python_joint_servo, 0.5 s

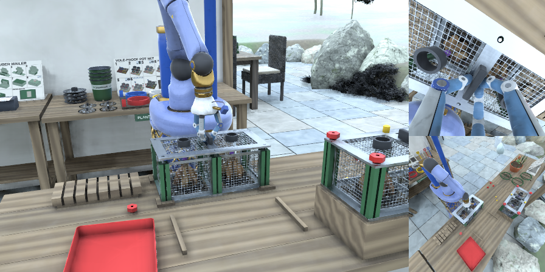R joints 38 23 40 128 -21 37 107, 407 -8 172, -1 4 -100, -1 -100 -4, 8, tips 0 -17 146, 6 7 142, -4 7 142. Torso joints 583. Base. Camera 1535 -316 584, -91 24 -33, 27 96 -3
arm.servo_j([0.664, 0.398, 0.698, 2.232, -0.360, 0.644, 1.875])
arm.gripper.move(0.008)
arm.move_thumb(0.000, -0.017, 0.146)
arm.move_index(0.006, 0.007, 0.142)
arm.move_middle(-0.004, 0.007, 0.142)
torso.move(0.583)
base.move(0.000, 0.000, 0.000)

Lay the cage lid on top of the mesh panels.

arm.servo_j([0.651, 0.411, 0.685, 2.237, -0.375, 0.626, 1.886])
arm.gripper.move(0.000)
arm.move_thumb(0.000, 0.002, 0.136)
arm.move_index(-0.006, -0.003, 0.132)
arm.move_middle(0.007, -0.004, 0.132)
